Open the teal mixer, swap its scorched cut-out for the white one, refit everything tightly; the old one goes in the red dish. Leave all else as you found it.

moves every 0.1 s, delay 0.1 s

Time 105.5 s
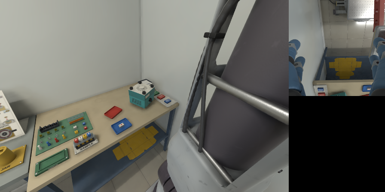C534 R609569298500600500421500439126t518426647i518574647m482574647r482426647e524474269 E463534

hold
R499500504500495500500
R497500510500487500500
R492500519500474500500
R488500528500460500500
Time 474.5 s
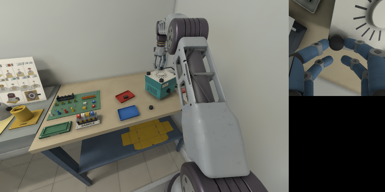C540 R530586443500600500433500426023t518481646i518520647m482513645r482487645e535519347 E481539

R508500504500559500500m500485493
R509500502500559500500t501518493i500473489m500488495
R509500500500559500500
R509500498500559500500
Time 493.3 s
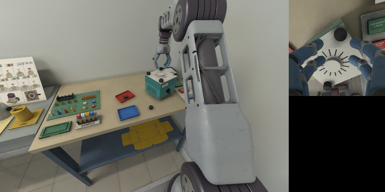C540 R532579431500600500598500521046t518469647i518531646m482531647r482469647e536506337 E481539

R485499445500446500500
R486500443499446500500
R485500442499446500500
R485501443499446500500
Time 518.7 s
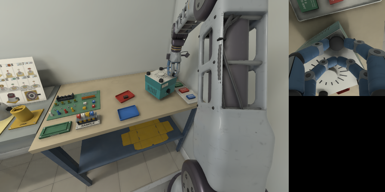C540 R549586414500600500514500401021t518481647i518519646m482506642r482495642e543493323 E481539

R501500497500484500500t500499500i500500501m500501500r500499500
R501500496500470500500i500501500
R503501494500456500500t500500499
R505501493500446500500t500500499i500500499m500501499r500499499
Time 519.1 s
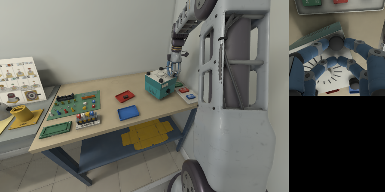C540 R549586413500600500537500407025t518479647i518521647m482507643r482493643e543493323 E481539

R507500494500442501500t500497500i500502499m500503500r500497500
R508500495500441501500t500495500i500505500m500509502r500491502
R509500497500440500500t500496500i500505500m500512503r500487503
R509500499500440500500t500499500i500502500m500512503r500488503
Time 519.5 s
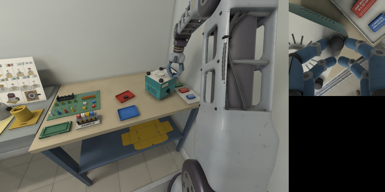C540 R552586410500600500593500464030t518476647i518523647m482511643r482490643e545491321 E481539

R509500501500441500500t500501500i500499500m500508502r500492502
R509500503500441500500m500505501r500495501
R508500505500440500500t500501500i500499500
R507500507501440500500
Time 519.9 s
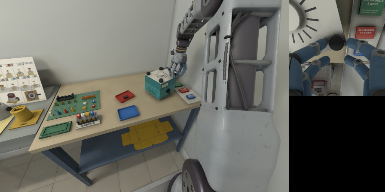C540 R555586410500600500587500550033t518475647i518524647m482522646r482478646e546492321 E481539

R504500508501441500500
R503500509500441500500
R501500509500440500500
R499500509500440500500
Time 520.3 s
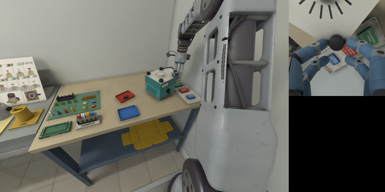C540 R558586414500600500517500599032t518476647i518524647m482523646r482476646e547494324 E481539

R496500509500440500500
R495500508500441500500
R494499507500441500500
R493500505500441500500
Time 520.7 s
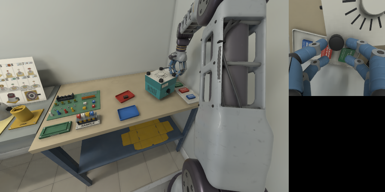C540 R556586417500600500434500575032t518476647i518524647m482523646r482476646e547496326 E481539

R491501503500440500500
R491500501501442500500
R492500500500451500500
R494500499500462500500
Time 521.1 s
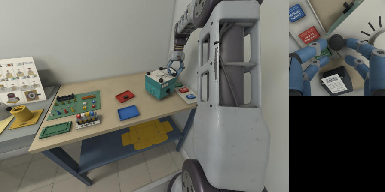C540 R553586419500600500400500498032t518476647i518524647m482523646r482476646e545497328 E481539

R497501499500478500500
hold
R500500500
hold
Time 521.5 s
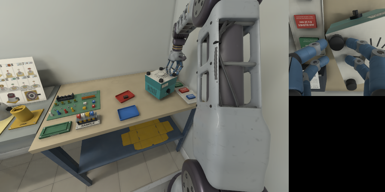C540 R551586419500600500407500462032t518476647i518524647m482523646r482476646e545497327 E481539

Rt500502500i500498500m500499500r500501500
R500500500500501500500t500505500i500495500m500496500r500504500
R500500500500502500500t500505500i500495500
R501500500500502500500t500505500i500495500m500496500r500504500
R501500500500505500500t500500499i500499500m500496501r500504501
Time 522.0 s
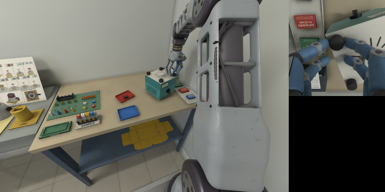C540 R551586419500600500407500464025t518479647i518521647m482521646r482479646e545497327 E481539

R502500501500516500500m500496500r500504500
R504500501500529500500i500500499m500496500r500504500
R507500500500541500500t500509498i500489497m500493497r500508497
R508500499500549500500t500515496i500480493m500485493r500516493
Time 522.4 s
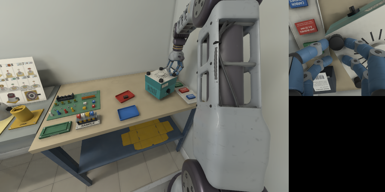C540 R552586419500600500401500486026t518479646i518521647m482516646r482483647e545497328 E481539

R508500498500552500500t500519494i500473489m500479490r500521490
R507500497500553500500t500517493m500485492r500515492
R506500495500553500500t500518492i500473488m500488494
R505501494500552500500m500488495r500511495
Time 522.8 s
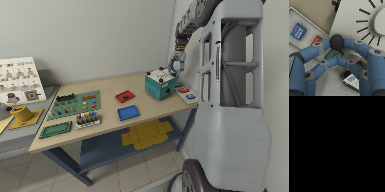C540 R556586418500600500418500558021t518482646i518519647m482506642r482494642e547496327 E481539

R504501493500552500500
R503500493500553500500
R501500492500553500500
R500500492500553500500
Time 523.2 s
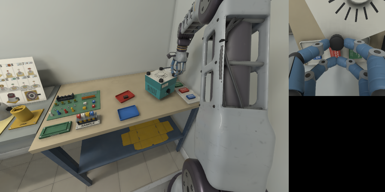C540 R558586415500600500483500598021t518482646i518519646m482505642r482494642e547495325 E481539

R498500492500553500500
R497500492500553500500
R495501493500553500500
R494500494500551500500
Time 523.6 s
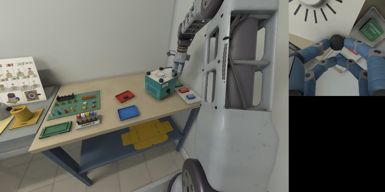C540 R557586412500600500557500582021t518482646i518519646m482505642r482494642e547492322 E481539

R495500496499543500500
R496500497499535500500
R496500498500531500500
R496501499500530500500
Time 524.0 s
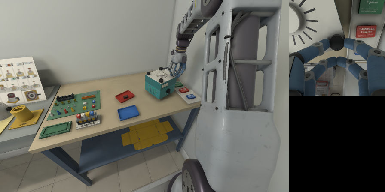C540 R554586410500600500595500531021t518482646i518519646m482505642r482494642e546491321 E481539

R496500499500530500500
R495500500500530500500
R495500500500530500500
R501500500500495500500
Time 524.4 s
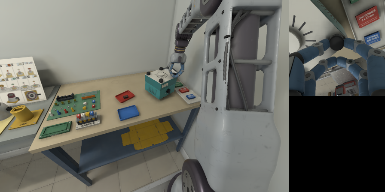C540 R552586410500600500599500487021t518482646i518519646m482505642r482494642e545491320 E481539

hold
hold
hold
hold
